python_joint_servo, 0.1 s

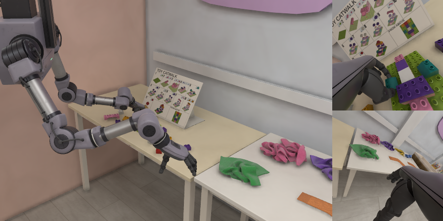R joints 23 23 87 24 -73 -1, 594 -424 195, 0 0 -100, 100 0 0, 96, tips 15 -12 123, 26 105 124, 5 106 125, -16 106 122, -40 102 103. L joints 4 10 75 -20 -53 54, 487 420 7, 1 1 -100, -73 -69 -2, 14, tips 16 -27 124, 22 -66 125, 5 -45 63, -12 -42 56, -28 -41 51. Torso joints 528. Base. Camera 426 -1459 910, 11 91 -41, 99 -12 1
right.servo_j([0.396, 0.408, 1.524, 0.412, -1.278, -0.020])
right.gripper.move(0.096)
right.move_thumb(0.015, -0.012, 0.123)
right.move_index(0.026, 0.105, 0.124)
right.move_middle(0.005, 0.106, 0.125)
right.move_ring(-0.016, 0.106, 0.122)
right.move_little(-0.040, 0.102, 0.103)
left.servo_j([0.077, 0.173, 1.305, -0.353, -0.926, 0.935])
left.gripper.move(0.014)
left.move_thumb(0.016, -0.027, 0.124)
left.move_index(0.022, -0.066, 0.125)
left.move_middle(0.005, -0.045, 0.063)
left.move_ring(-0.012, -0.042, 0.056)
left.move_little(-0.028, -0.041, 0.051)
torso.move(0.528)
base.move(0.000, 0.000, 0.000)

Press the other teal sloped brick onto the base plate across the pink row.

right.servo_j([0.392, 0.412, 1.529, 0.415, -1.280, -0.018])
left.servo_j([0.067, 0.167, 1.293, -0.360, -0.917, 0.943])
left.gripper.move(0.000)
left.move_thumb(0.021, -0.061, 0.110)
left.move_index(0.019, -0.033, 0.109)
left.move_ring(-0.012, -0.043, 0.056)
